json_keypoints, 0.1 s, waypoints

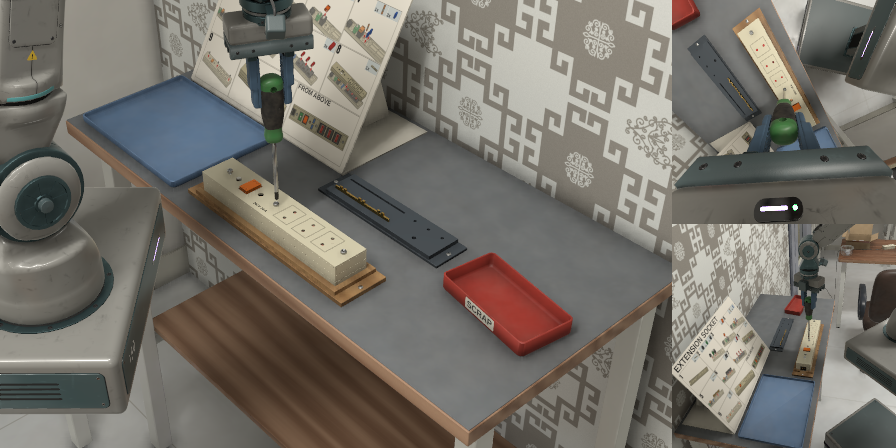R 327 270 231, 0 0 -100, -96 -28 0, 31. Base. Camera 434 -976 951, -1 80 -60, 100 1 -1
{"arm": {"points": [327.5, 269.8, 351.3, 351.5, 276.8, 231.3, 302.7, 262.7, 231.4]}, "base": [0.0, 0.0, 0.000]}

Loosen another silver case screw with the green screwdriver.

{"arm": {"points": [327.7, 268.5, 345.2, 348.2, 267.9, 225.2, 306.6, 269.2, 225.3]}, "base": [0.4, 0.0, -0.001]}
